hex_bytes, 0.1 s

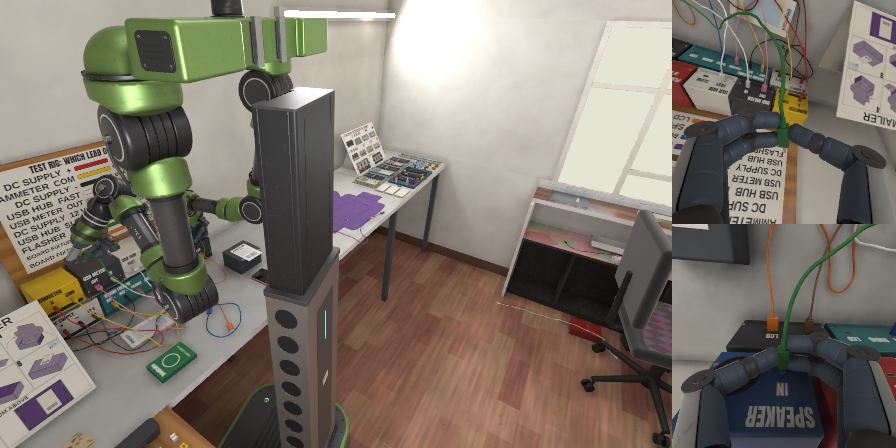R -565 819 1255, -9 99 4, -43 0 -90, 5, tips 0 -12 127, 12 10 130, -12 9 131. L -676 600 821, -43 88 23, -39 5 -92, 6, tips 0 12 127, 12 -11 129, -12 -11 130. Base. Camera 1757, 1 50 86, 100 -2 0

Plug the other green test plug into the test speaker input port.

7E07F7805800800800FFF80081C7F38007E77F38007E87F4800800800800800800FFF800800800800800800800800800800800800
